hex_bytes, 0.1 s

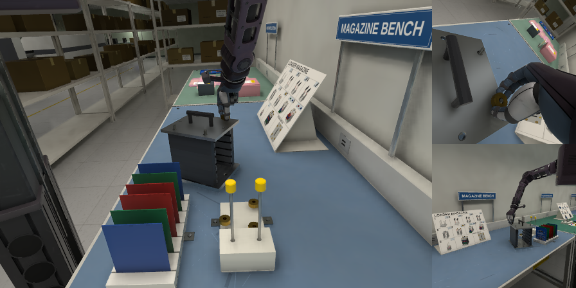R 14 234 692, 0 100 0, -21 0 98, 20, tips 13 22 105, 20 54 105, 5 55 105, -8 34 48, -18 35 43. Base. Camera 415, -2 43 90, 100 6 0

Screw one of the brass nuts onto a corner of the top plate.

7FB7FD7FF7FD7F5AA5F0E800800800800800800800800800800800800800800800800800800
